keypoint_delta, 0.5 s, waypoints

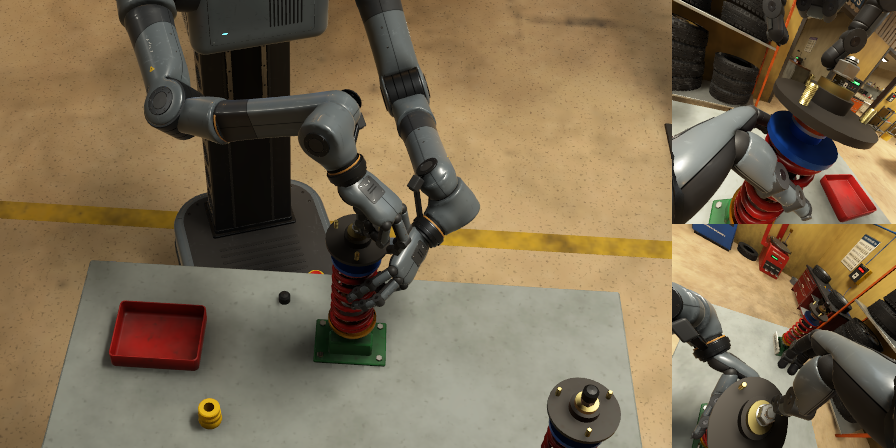R 112 1352 1113, 0 100 1, 82 1 -57, 39, tips 12 21 123, 26 77 125, 6 77 124, -13 40 66. L 80 1494 1136, -88 47 -1, 0 1 100, 96, tips 17 13 122, 29 -106 123, 6 -107 125, -13 -40 67. Base. Camera 1725, 2 77 64, 100 -3 0

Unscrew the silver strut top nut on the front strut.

R484500524497500502505500497t506494500i500500500m500500500r500500500 L500499502500500500500500500t500500500r500500500 B500500501
